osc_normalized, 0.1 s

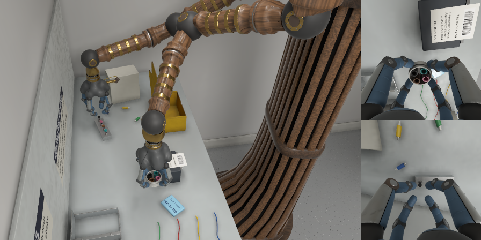R 812 -110 98, 0 0 -100, 28 96 0, 40, tips 0 -30 179, 30 0 179, 0 29 178, -29 0 178. L 506 315 121, 0 0 -100, -62 -79 0, 57, tips 0 36 179, 39 0 178, 0 -41 179, -39 0 179. Base. Camera 448 1104 1100, -3 -76 -65, -100 -1 5

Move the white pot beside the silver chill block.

[0.000, 0.000, 0.000, 0.000, 0.000, 0.000, 0.59, 0.000, 0.000, 0.000, 0.000, 0.000, 0.000, 0.000, 0.000, 0.000, 0.000, 0.000, 0.000, 0.116, -0.129, -0.012, 0.001, 0.002, 0.022, 0.56, 0.000, 0.000, 0.000, 0.000, 0.000, 0.000, 0.000, 0.000, 0.000, 0.000, 0.000, 0.000, 0.000, 0.000, 0.000]
